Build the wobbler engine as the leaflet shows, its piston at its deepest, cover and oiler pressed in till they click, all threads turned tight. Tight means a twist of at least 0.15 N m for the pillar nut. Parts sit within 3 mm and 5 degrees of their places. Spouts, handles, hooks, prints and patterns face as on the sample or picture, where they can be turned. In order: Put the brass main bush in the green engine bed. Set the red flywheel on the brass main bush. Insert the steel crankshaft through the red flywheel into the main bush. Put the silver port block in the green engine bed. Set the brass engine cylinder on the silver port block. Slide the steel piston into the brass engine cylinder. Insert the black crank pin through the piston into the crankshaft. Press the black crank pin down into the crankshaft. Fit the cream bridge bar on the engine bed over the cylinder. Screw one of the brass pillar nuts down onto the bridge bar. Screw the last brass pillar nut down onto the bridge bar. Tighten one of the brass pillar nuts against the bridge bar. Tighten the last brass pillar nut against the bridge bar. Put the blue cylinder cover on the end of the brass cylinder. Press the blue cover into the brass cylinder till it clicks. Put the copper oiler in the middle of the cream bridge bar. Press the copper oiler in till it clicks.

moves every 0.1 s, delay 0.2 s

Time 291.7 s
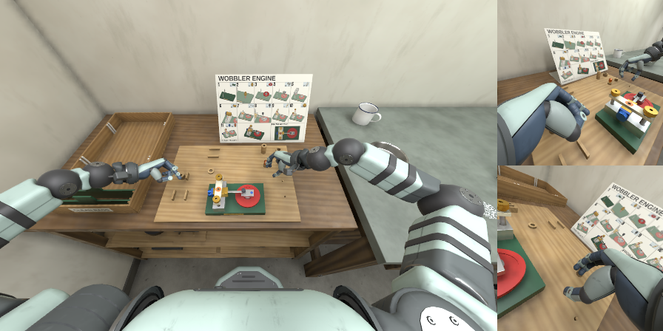C553 R522628344466594493460492591034t512516605i520562606m505562606r492534556e606585288 L440619327573565480472501404000t517463568i515460604m506463562r492466556e375572247 E500553

R494499523505488487500 L499498499
R494504520505488487500
R496509516505489487500
R498511508504493492500
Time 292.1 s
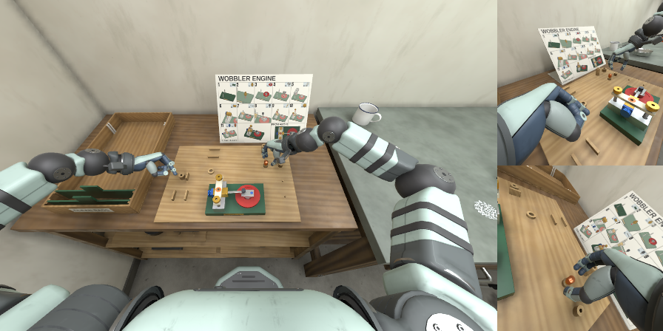C553 R520627356486599496444495582034t512516605i520562606m505562606r492534556e595580298 L438616328567570476467499406000t517463568i515460604m506463562r492466556e376569250 E500553

R500509502502497497500
R502505499
hold
hold
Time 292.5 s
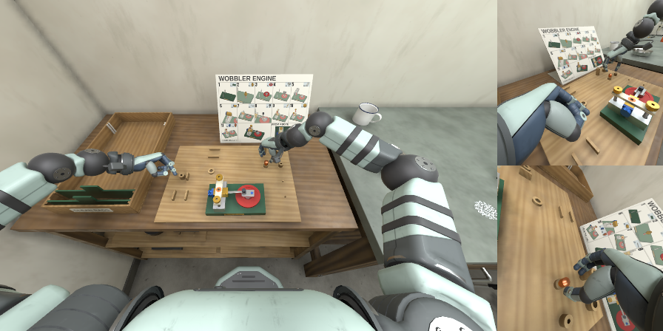C553 R519631360499600500434499575034t512516605i520562606m505562606r492534556e589579301 L438616328567570476467499406000t517463568i515460604m506463562r492466556e376569249 E500553

R500500499
hold
R500504499
R500509500t501502500i500497500m500498500
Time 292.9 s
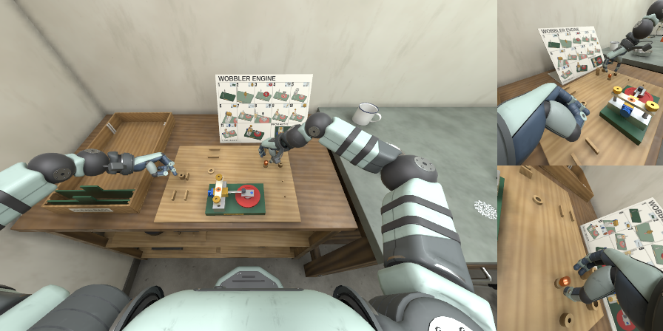C553 R519632361499600500434499576034t512516605i520562606m505562606r492534556e589579301 L438616328567570476467499406000t517463568i515460604m506463562r492466556e376569250 E500553

R501512500t501503500
R501513500500500499500t501507499i500496499m500496499r500500498
R501510499t500502500i500499500m500498500r500499500
R500507499t500503499i500497499m500498499r500500499
